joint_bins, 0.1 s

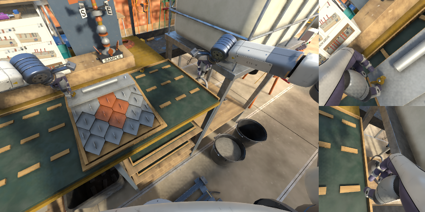R joints 95 46 -100 84 -113 57 -131, 691 -274 141, 0 0 -100, 100 -5 0, 6, tips 15 32 124, 15 62 125, 6 44 75, -10 40 66, -21 39 60. L joints 112 62 -121 100 -118 59 -110, 608 385 139, 1 1 -100, -93 -36 -1, 20, tips 15 -22 124, 15 -72 125, 6 -44 74, -10 -40 66, -21 -39 59. Torso joints 731. Base. Camera 128 -7 559, 65 -5 -76, -8 -100 0

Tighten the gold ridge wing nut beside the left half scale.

128 128 128 127 128 128 128 17 128 128 128 128 128 128 128 128 128 128 128 128 128 128 128 126 124 129 120 131 125 124 53 128 128 128 128 128 128 128 128 128 128 128 128 128 128 128 128 128 128 128
